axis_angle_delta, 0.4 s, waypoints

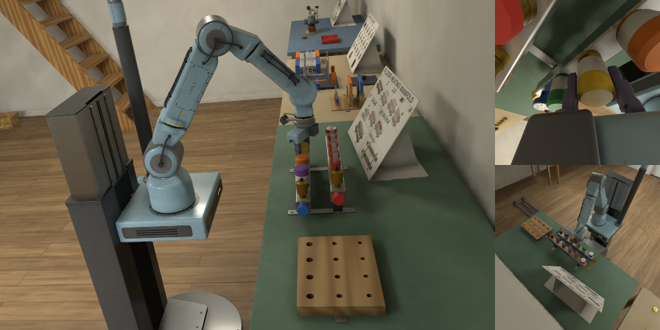R 502 108 942, -1 1 -100, -51 -86 0, 41. Base. Camera 536 -1285 1591, -15 89 -44, 99 11 -11

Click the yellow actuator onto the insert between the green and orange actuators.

position: -0.2 -0.2 -0.2; rotation: -0.67 -0.11 0.73 0.4; gripper: 3.1
base: 0.0 0.0 0.0
